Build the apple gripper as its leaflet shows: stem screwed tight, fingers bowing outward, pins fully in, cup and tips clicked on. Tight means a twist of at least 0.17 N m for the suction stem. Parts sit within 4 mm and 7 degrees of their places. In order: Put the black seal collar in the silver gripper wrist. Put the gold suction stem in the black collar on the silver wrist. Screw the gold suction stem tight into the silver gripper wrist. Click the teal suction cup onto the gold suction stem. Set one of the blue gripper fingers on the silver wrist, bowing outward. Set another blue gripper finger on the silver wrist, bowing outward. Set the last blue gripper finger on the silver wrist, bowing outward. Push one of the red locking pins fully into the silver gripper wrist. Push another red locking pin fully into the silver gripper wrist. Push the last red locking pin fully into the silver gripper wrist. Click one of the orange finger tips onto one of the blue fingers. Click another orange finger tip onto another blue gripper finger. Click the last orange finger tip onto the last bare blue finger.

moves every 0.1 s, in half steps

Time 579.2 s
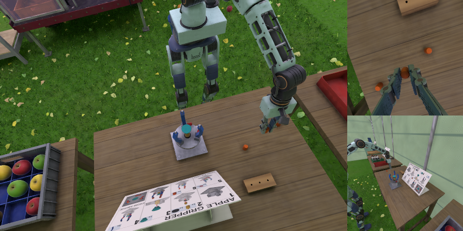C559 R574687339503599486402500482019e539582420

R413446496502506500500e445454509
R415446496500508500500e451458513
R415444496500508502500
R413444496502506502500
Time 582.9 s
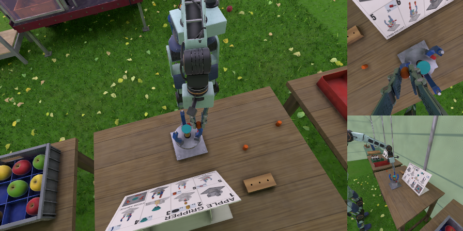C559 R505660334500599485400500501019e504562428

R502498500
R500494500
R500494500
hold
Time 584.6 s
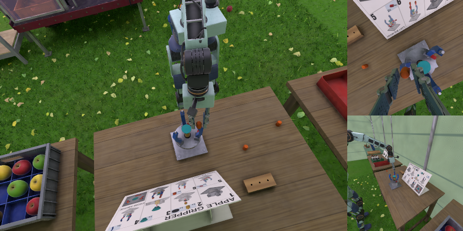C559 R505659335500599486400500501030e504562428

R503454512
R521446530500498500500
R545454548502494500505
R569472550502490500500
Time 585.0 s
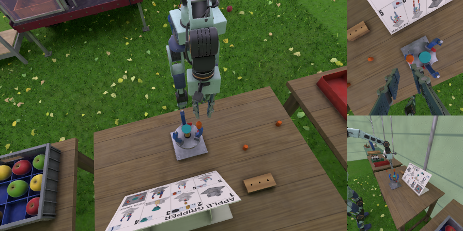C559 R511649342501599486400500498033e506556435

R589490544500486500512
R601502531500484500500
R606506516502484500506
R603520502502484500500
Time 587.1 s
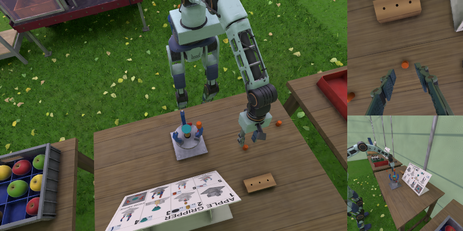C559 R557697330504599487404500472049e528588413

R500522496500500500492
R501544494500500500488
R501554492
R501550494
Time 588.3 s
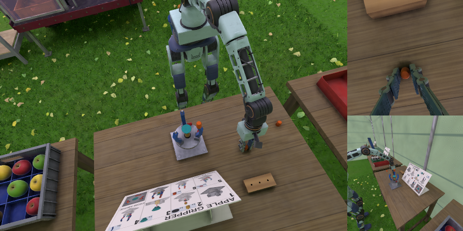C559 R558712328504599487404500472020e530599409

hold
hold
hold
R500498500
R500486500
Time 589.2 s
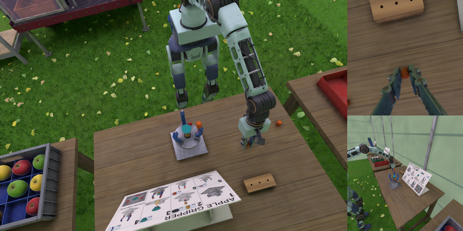C559 R558702328504599486404500472019e529594411

R500472500
R500486500
hold
hold
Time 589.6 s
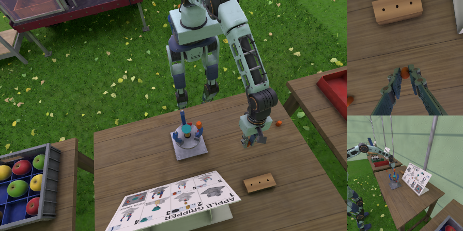C559 R558700328504599487404500472019e529592411

R492476501500502500500
R486448499
R478420500500504500500
R474406502500504500500e474448519
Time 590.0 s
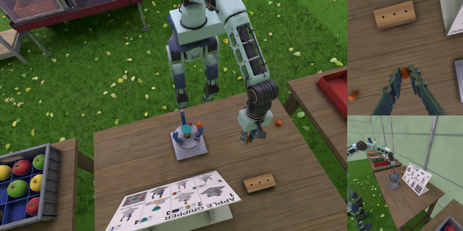C559 R555687328504599486404500474019e527585414

R472396501500504500500e472448521
R470390501502506500500e480454522
R470394501502506500500
R466396499502506500500
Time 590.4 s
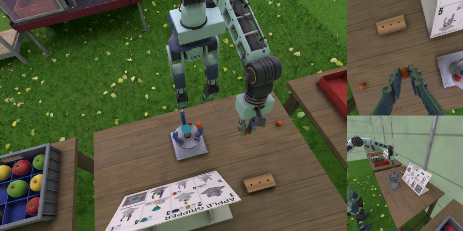C559 R548663328503599486403500477019e522575419

R450400501502508500500
R436412502500510500500
R420432502500512500500
R406452501502516500500
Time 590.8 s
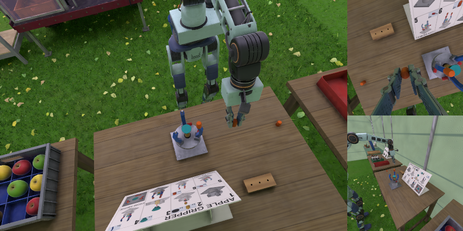C559 R533646328502599486401500486019e516567423

R394474500502518500500
R390488502500518502500
R388496503500518502500
R388500503500518500500
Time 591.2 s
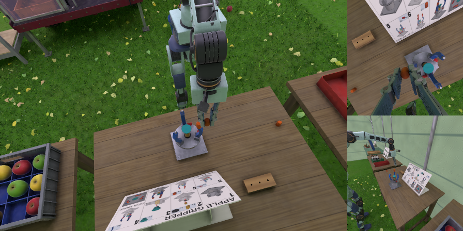C559 R509643328500599486400500499019e507565425

R386502503500518500500
R390504502500518500500
R406518501500516502500
R422538501500514502500
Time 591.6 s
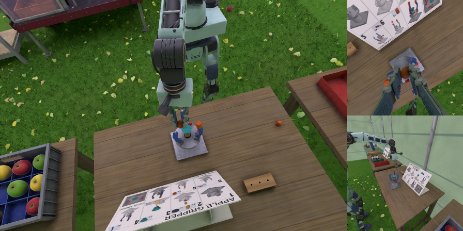C559 R486646328499599486401500512019e498566425

R456548500
R484544502
R500526500
hold
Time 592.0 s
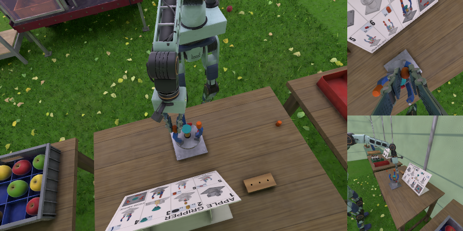C559 R483654328498599486401500514019e496568423

hold
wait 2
R498508500502500498500
R496518500504500496500
R498520502504500496500
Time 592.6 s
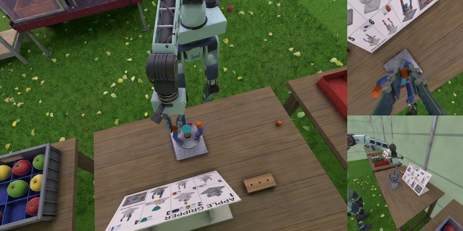C559 R482655329499599488401501514019e495570422

R502514504
R504510504498500500500
R502512502498500502500
R500514500498500502500
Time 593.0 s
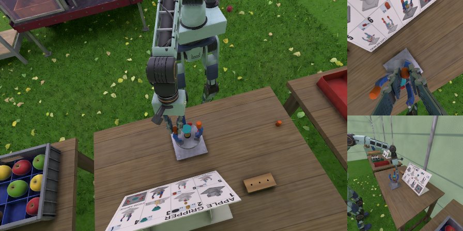C559 R482658329500599487401501514019e495569423

R500518500498500502500
R500518502498502502500
R500520502498502502500
R500518500500500502500
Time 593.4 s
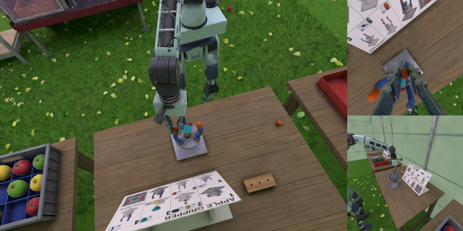C559 R483660329498599485401500515019e496568423

hold
hold
R498508500
R498502500
R500498500
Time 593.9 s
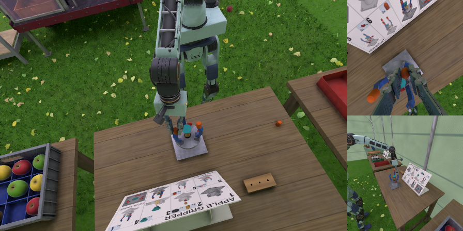C559 R483660329498599486401500514019e496568423

R500494500
hold
hold
R498500500
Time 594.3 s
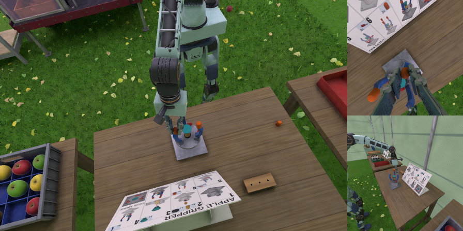C559 R483659329498599486401500514019e496568423

R500502500
R500502500
hold
hold
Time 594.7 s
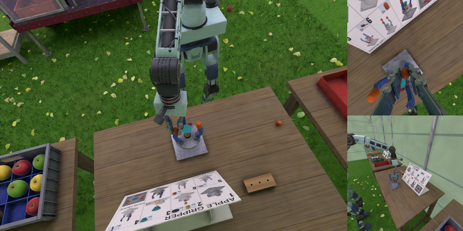C559 R483660329498599486401500514019e496568423

R500500500500500500514
R500500500500500500512
hold
hold
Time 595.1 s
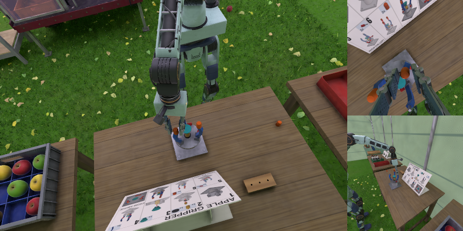C559 R483660329498599486401500514031e496568423

hold
hold
R500478504
R505454510
R523446526500498500500
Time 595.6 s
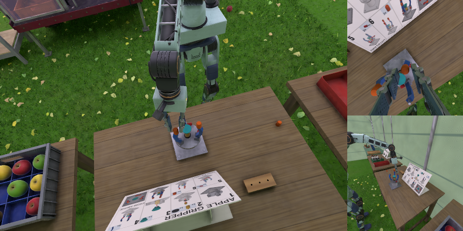C559 R483655330497599486401500515031e496566425

R544454544502494500500
R566472556504492500500
R580490563504490502505
R590500558504488502500
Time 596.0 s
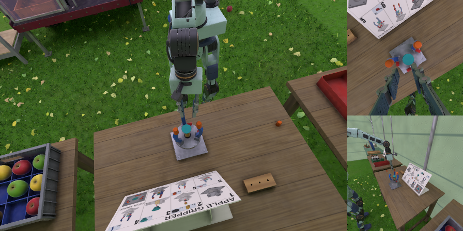C559 R498649343498599487400499508034e502555435

R597500547506488499500
R600500537506490499500
R602500533506490499504
R602500533504488502500
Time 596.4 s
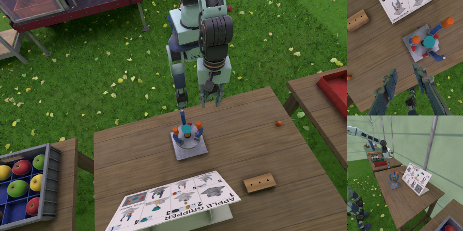C559 R520648352498599490400498499040e509551441

R604500532504488500503
R603502530506488499500
R601502529506488499500
R601508527504488500500
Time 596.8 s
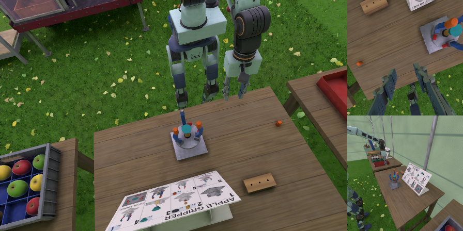C559 R539649358499600493400498491043e517550442

R603514524504488500504e529512491
R604524518504488500500e530520481
R599534511504490500500
R597544505504490498500
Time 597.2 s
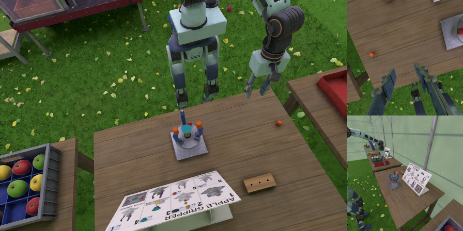C559 R564655362499600496402498482047e525554439

R592552499502490498500
R586560492502490500500
R581566486502492500504
R577572483502492498500
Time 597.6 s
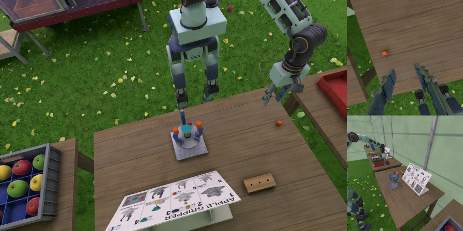C559 R581666361499600498403498476047e536565430

R575574483502492498500
R573574481500492498497
R571574481500494498500
R557578485500494498500
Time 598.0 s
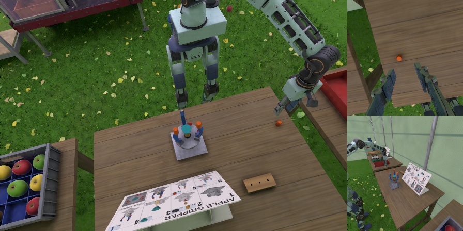C559 R597682358499600500404499471048e547583423

R537576488
R517562492498498498500
R506544495
R502524498
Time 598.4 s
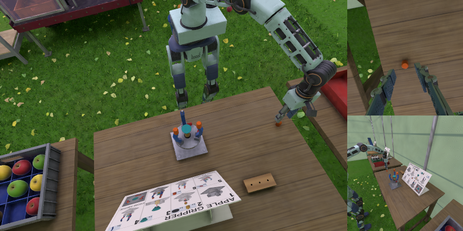C559 R602697356500600500405500469048e551594420

hold
hold
hold
hold
hold
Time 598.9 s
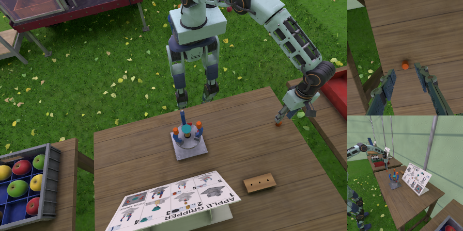C559 R602697356500600499405500469048e551594420

R500522500500500500493
R500544502500500500489
R500554502
R500550500
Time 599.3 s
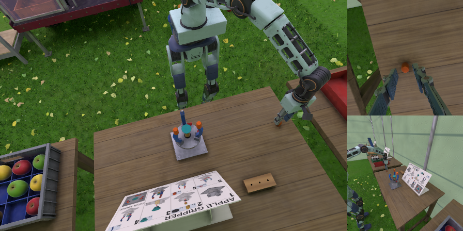C559 R602705356500600500405500469037e552598419

R500544500
R500536500
R500520500
hold
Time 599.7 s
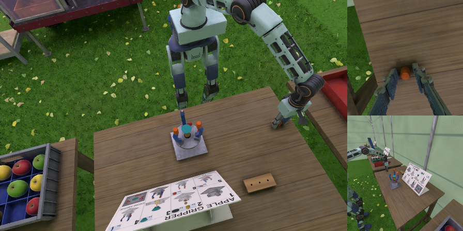C559 R602712356500600500405500469037e553603418

hold
R498500500500500500463
hold
hold
hold
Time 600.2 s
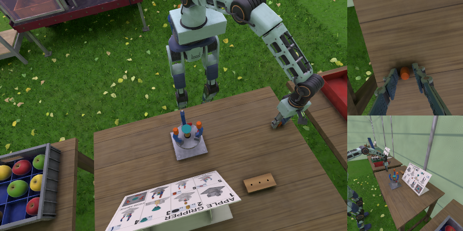C559 R602712356500600499405500469037e553603418

hold
hold
hold
hold
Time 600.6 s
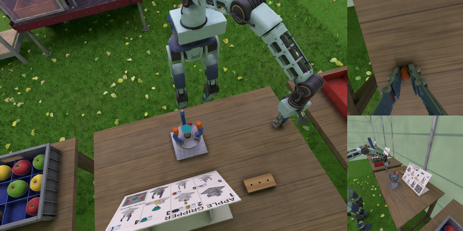C559 R602712356500600499405500469020e553603418

R500498500
R500486500
R500470500
R500456500
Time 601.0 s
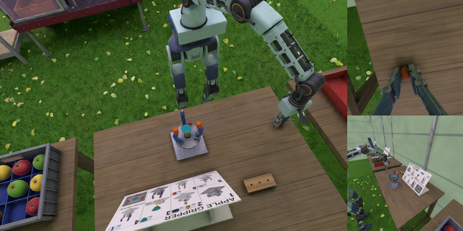C559 R602709356500600499405500469019e553601418

R500452500
R500460500
R500474502
R502486500
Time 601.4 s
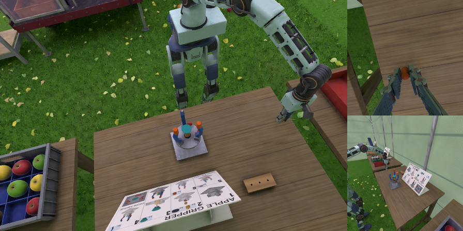C559 R602701356500600499405500469019e552596419

hold
hold
hold
R476490498500502500500
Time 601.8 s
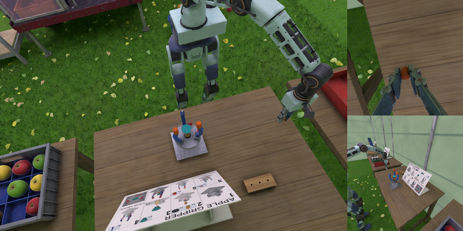C559 R602700356500600500405500469019e552596419

R452476499500504500500
R427462497502508498500
R409456497502510500500
R401452493500512500500
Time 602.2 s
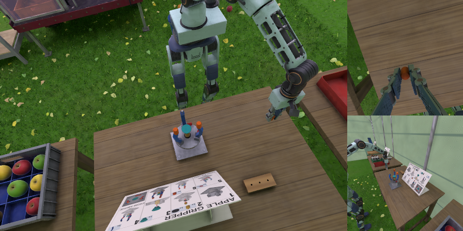C559 R585692355501600499403501475019e543584420

R399450496500512502500
R399450496502510502500
R401452495502510502500
R399450496502512500500e439456516
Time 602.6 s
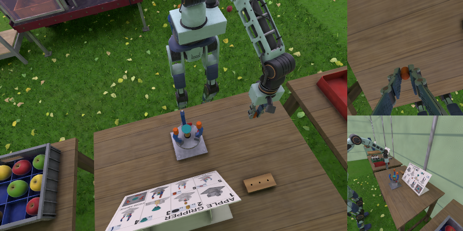C559 R563681354501600499401500483019e530571423

R401450497502512500500e441460516
R401452495502510502500e448466519
R403452495500510502500
R399452496500512502500
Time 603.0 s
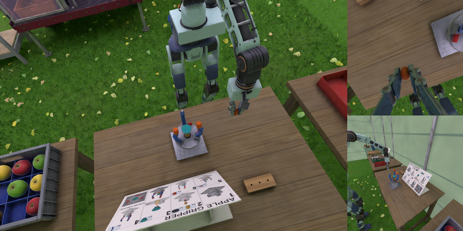C559 R542670353500600499400500491019e518563428

R401450495500512500500
R401452495502512500500
R401452495502510500500
R399450494500510502500
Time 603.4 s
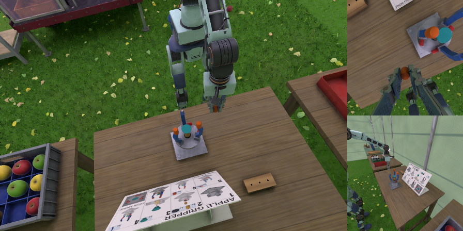C559 R520660351501600500400501499019e509558432

R399450494500512502500
R399452496500512500500
R403456495500510500500
R407472497500510500500
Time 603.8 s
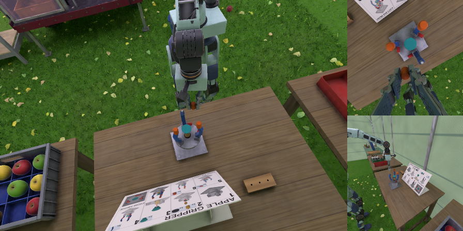C559 R498650350501600499400501508019e501556435

R417496496500510502500
R447522497
R480534498500502500500
R498524500
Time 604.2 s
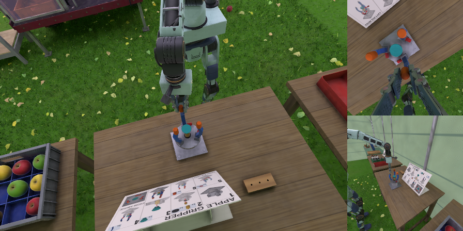C559 R489653349500600500401501512019e497558433

hold
hold
R502500500
R502502500
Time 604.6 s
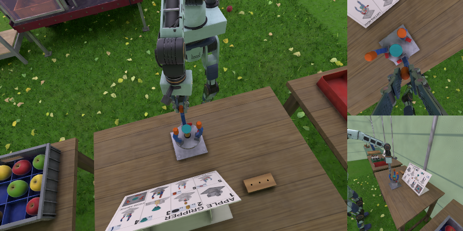C559 R489654349500600499401500512019e497558433

R503508506498500500500
R501512512
R501510508
R500508502
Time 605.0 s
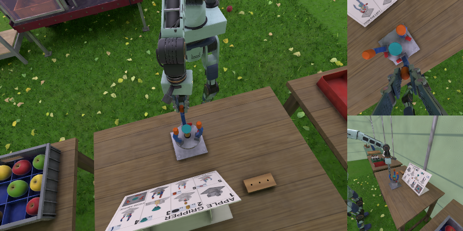C559 R489656351500600498401500512019e497557434

R500508498
R500510498
R500512500
R502514500500500502500
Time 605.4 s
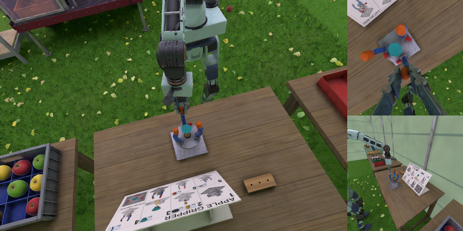C559 R489658351500600498401500512019e497557434

R500514500502500502500
R500516500
R500518500
R500520500504502500500
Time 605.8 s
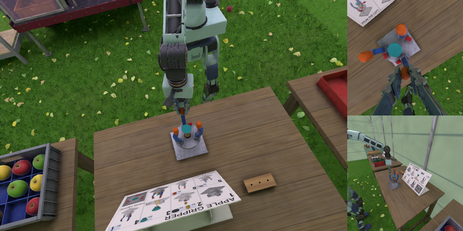C559 R489660351500600499401500512019e497558432

R500518500
R500514502502500500500
R498514502
hold
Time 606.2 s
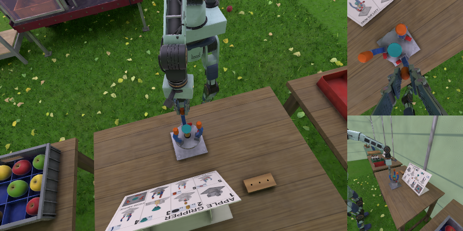C559 R489660351499600500401500512019e497559432

R498512500
R500504502
R500498502
R500496502
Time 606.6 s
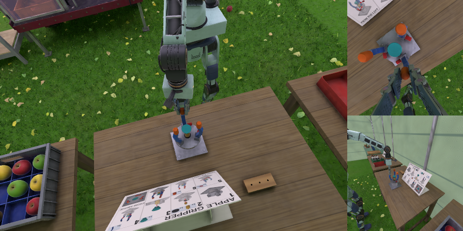C559 R489660351500600500401500512019e497559432

hold
hold
hold
R498500500
R498502500
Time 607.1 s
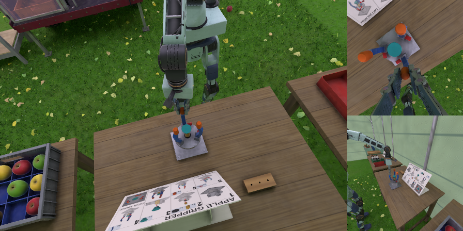C559 R489660351500600500401500512019e497559432

R500502500
R500502500
hold
R500502500500500500515
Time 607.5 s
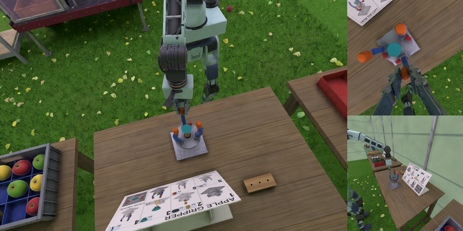C559 R489660351500600500401500512019e497559432

R500502500500500500511
hold
hold
R500496500
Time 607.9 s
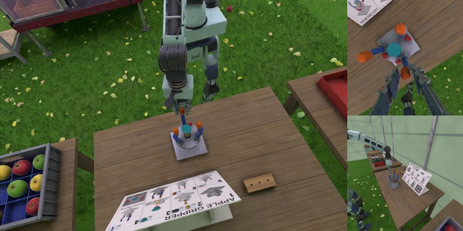C559 R489661351500600500401500512030e497559432

R500476500
R500452500500500500507
R503430506
R503420512500500500518
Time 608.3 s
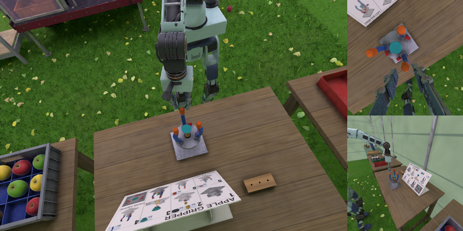C559 R489651351499600500401499512037e498556435

R504418520
R502424524502500500513
R502436522
R502454516
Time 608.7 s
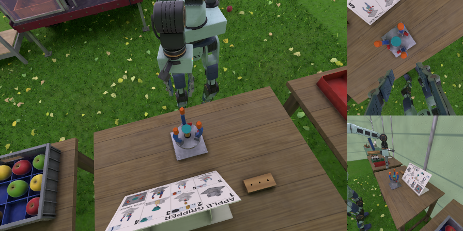C559 R490635356499600500401499512056e499551442

R501478508
R500494502500500500500
hold
hold
